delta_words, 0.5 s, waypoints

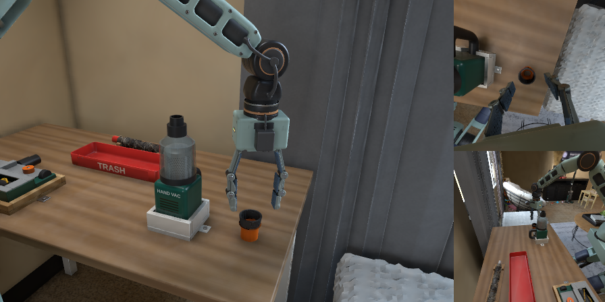R 68 352 587, 0 100 0, 99 0 13, 76. Base. Camera 448, 1 39 92, 100 -3 0

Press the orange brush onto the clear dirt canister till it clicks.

R left 6 down 44 away 7 tipaway 0 B500500500
